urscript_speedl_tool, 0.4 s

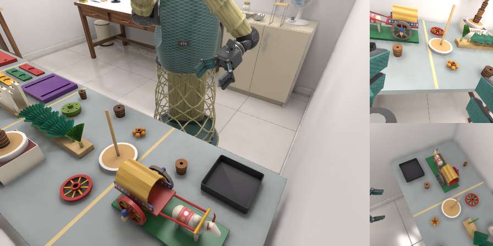R 91 382 712, -67 44 -60, -65 5 76, 112. Camera 581, 1 64 77, 100 -2 0

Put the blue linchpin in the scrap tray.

speedl(in_tool([0.123, -0.003, 0.110, -0.12, 0.42, 0.05]), a=5)
rq_move(0)
